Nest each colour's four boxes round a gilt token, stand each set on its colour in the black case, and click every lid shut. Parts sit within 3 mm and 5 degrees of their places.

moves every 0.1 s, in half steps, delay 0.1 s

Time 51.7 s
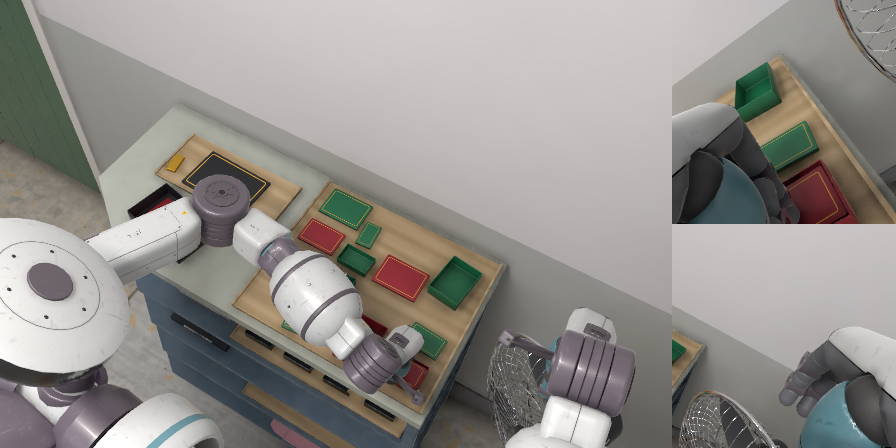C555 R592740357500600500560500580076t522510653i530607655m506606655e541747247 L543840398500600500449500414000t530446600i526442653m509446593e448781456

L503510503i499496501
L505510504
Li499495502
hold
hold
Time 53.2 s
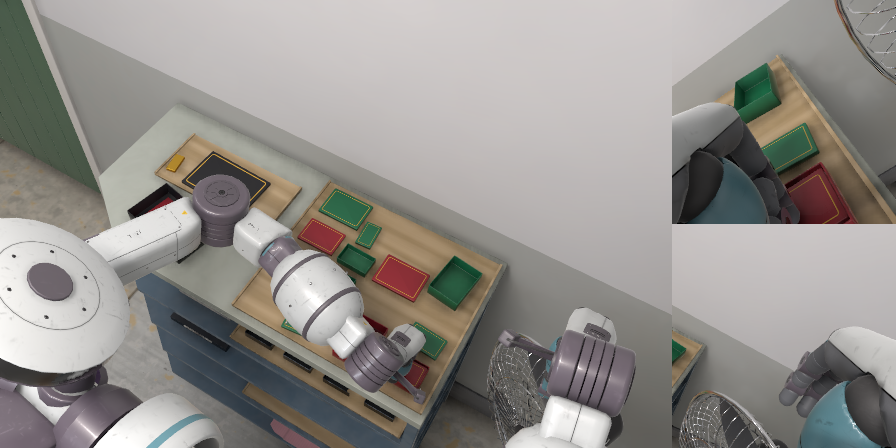C555 R592740357500600500560500580076t522510653i530607655m506606655e541746247 L544840398500600500448500414000t530446600i526442653m509446593e448781456

Li499495502
Li499493502
Li498491503
Li499493502
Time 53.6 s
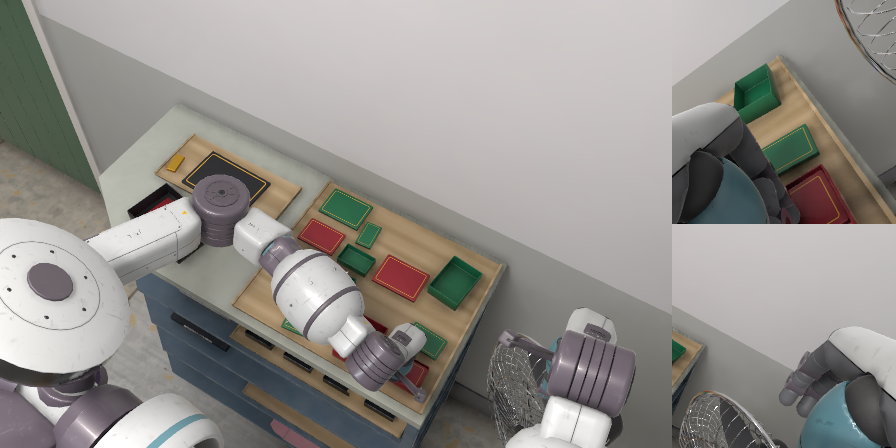C555 R592740357500600500560500580076t522510653i530607655m506606655e541746247 L545840399500600500448500414000t530446600i526442653m509446593e448781456

hold
L502510504
L503510505i499492503
Li498491503
Li498492502
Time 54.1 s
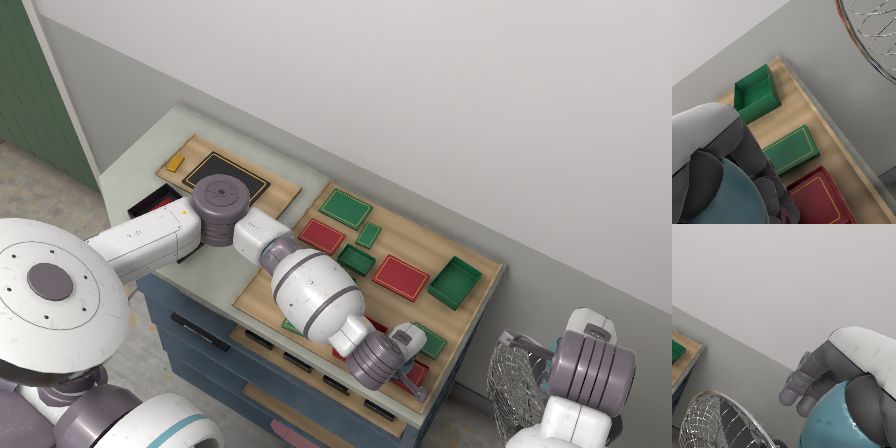C555 R592739357500600500560500580076t522510653i530607655m506606655e541746247 L545840399500600500448500414000t530446600i526441653m509446593e447781456

L502510504i499492502
Li499493501
Li499492502
L503510505i498491502
hold
